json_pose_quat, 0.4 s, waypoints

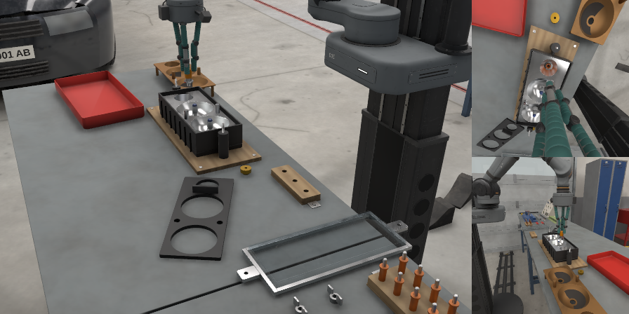R 463 -290 171, 0 2 -100, -50 -86 -2, 19. Base. Camera 946 1074 667, -37 -80 -48, -91 42 0
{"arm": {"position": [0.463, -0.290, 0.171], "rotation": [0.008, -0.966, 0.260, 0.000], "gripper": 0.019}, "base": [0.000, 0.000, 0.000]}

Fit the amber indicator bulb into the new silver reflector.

{"arm": {"position": [0.470, -0.317, 0.112], "rotation": [0.005, -0.967, 0.255, 0.000], "gripper": 0.000}, "base": [0.000, 0.001, 0.000]}
